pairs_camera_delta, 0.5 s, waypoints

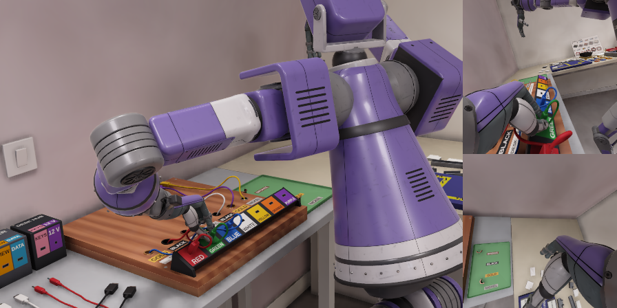R 268 -329 1749, 13 97 -19, -19 21 96, 96, tips 15 -12 123, 21 106 124, 4 106 125, -13 107 122. L -51 184 1288, 49 81 33, -34 53 -78, 0, tips 18 -37 124, 16 -58 126, 7 -45 62, -10 -44 56. Base. Camera 645, -5 -96 -29

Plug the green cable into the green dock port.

R: position x=-1 y=+0 z=+1 rotation rx=+0.0 ry=+0.0 rz=+0.0 thumb thumb_x=+0 thumb_y=+0 thumb_z=+0 | L: position x=-1 y=+0 z=-1 rotation rx=+0.2 ry=+0.1 rz=-0.1 grip=+1 thumb thumb_x=+0 thumb_y=-22 thumb_z=-9 index index_x=+4 index_y=+24 index_z=-10 middle middle_x=+0 middle_y=+0 middle_z=+0 ring ring_x=+0 ring_y=+0 ring_z=+0 | base forward=+0 left=+0 turn_left=+0.0
